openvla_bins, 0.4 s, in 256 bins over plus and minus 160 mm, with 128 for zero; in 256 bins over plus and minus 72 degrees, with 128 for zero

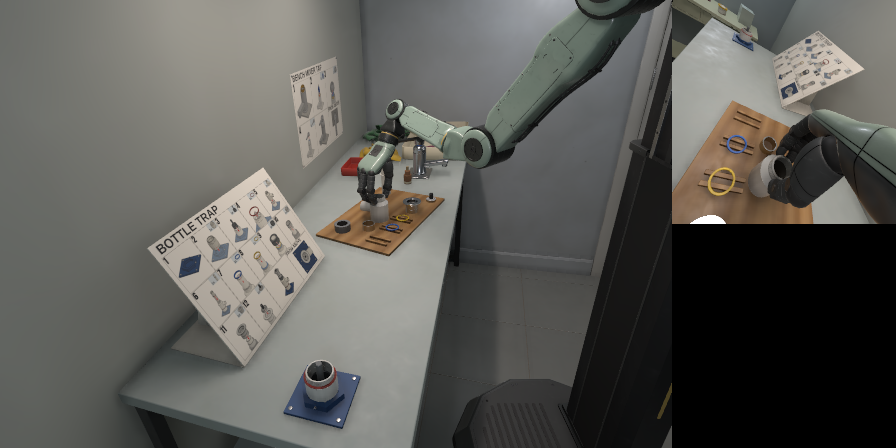R 134 -88 1269, 9 88 47, -79 36 -51, 36, tips 20 27 149, 30 82 150, 8 83 150, -13 49 79. Base. Camera 617, -10 -88 -47

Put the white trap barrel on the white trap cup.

121 121 100 128 130 129 42 129 137 126 128 126 127 128 126 127 128 128 124 128 128 128
